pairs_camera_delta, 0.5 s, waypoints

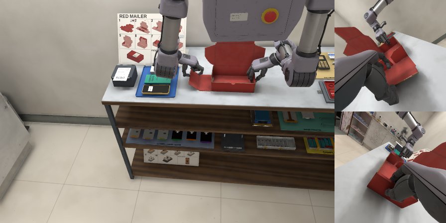R 457 -166 1435, -10 67 74, -98 -19 4, 3, tips 14 38 124, 21 56 126, 5 56 125, -12 43 55, -28 40 51. L 151 -199 1503, 33 68 66, -94 17 31, 29, tips 15 -15 108, 24 -76 110, 5 -44 74, -11 -40 66, -27 -38 60. Base. Camera 987, -9 -70 -71

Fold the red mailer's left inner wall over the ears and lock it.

R: position x=-2 y=+3 z=+1 rotation rx=-0.1 ry=-0.1 rz=+0.2 grip=-3 thumb thumb_x=+8 thumb_y=+39 thumb_z=-21 index index_x=-2 index_y=-23 index_z=-11 middle middle_x=+0 middle_y=-18 middle_z=-11 ring ring_x=+0 ring_y=-1 ring_z=+1 little little_x=+0 little_y=+0 little_z=+0 | L: position x=-10 y=+1 z=+1 rotation rx=-0.2 ry=+0.0 rz=+0.1 grip=-3 thumb thumb_x=+1 thumb_y=-2 thumb_z=+1 index index_x=+0 index_y=+0 index_z=+0 middle middle_x=+0 middle_y=+0 middle_z=+0 ring ring_x=+0 ring_y=+0 ring_z=+0 little little_x=+0 little_y=+0 little_z=+0 | base forward=+0 left=+0 turn_left=+0.0
